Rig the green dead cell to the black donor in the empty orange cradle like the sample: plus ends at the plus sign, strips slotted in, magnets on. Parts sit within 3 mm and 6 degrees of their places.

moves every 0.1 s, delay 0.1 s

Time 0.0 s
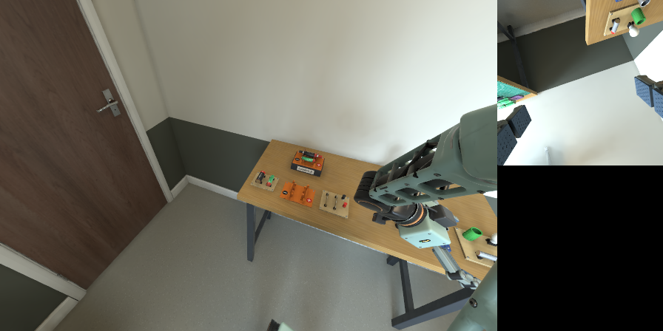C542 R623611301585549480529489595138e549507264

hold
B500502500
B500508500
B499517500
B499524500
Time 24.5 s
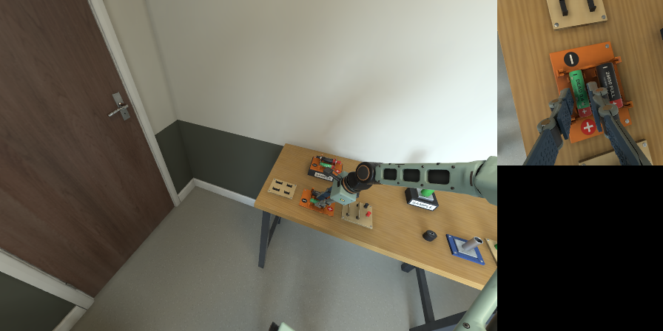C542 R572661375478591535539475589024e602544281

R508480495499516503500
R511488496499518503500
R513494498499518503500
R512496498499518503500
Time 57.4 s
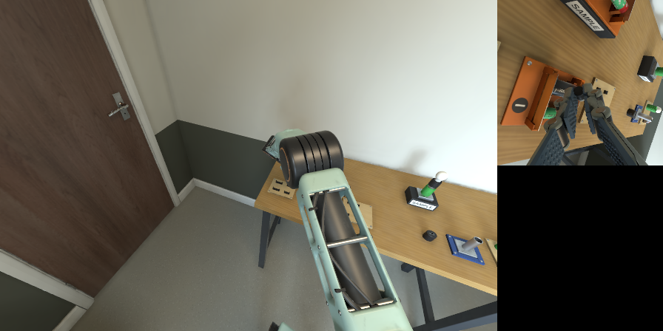C542 R569652391572570503564432535011e525555315

R480502507486488498500
R482502507486488498500
R484505506486488497500
R487508505486488497500
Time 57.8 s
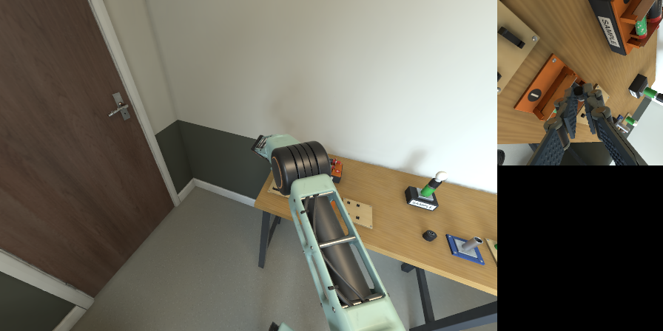C542 R560653394574567501553440560011e522562317

R490512504487488497500
R493514503488489498500
R496513501491492498500
R499510500494495499500
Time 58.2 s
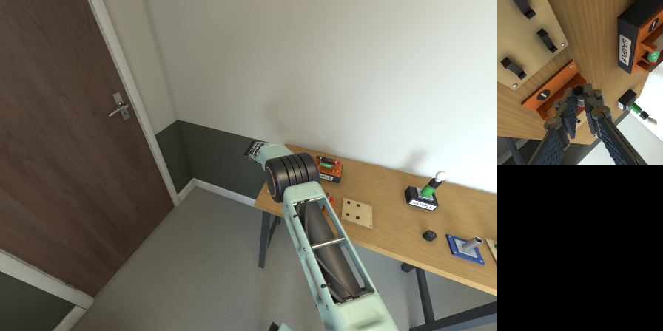C542 R556658395577564501539452578011e520570319

R500505500
R500501500499499500500
R500500500
hold
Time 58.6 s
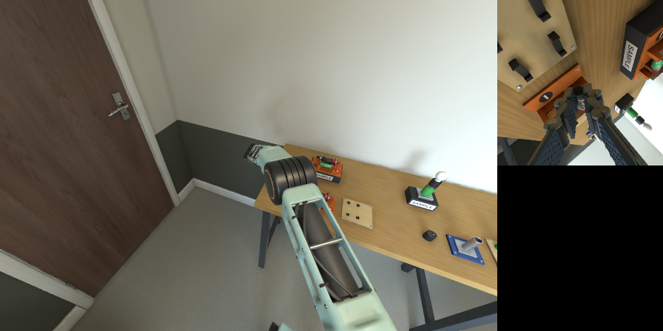C542 R556660395577564501536455582011e519573319

R501501500
R503506498
R506510496501500501500
R509509495
R509505496
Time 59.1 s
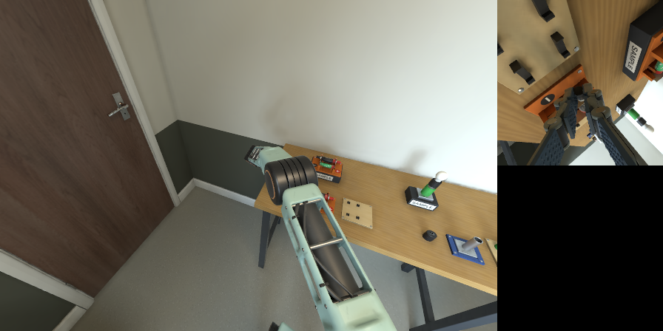C542 R558663394577564502536455581011e520572319

R507502497
R505501498
R504500498
hold
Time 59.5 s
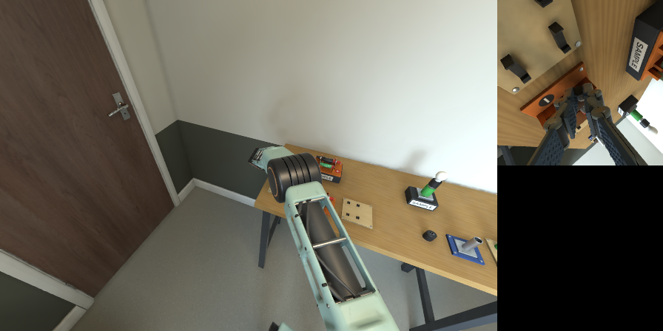C542 R561664393576564502536454581011e521571319

R502500499
hold
hold
R500500500
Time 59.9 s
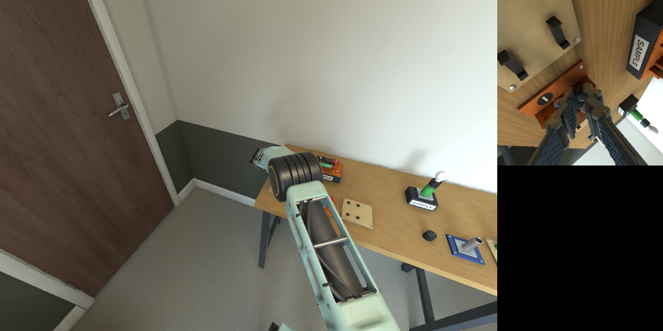C542 R562664392576564502536455581011e521570319

hold
hold
R500499500
hold
R500499500
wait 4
R500500500500500500511
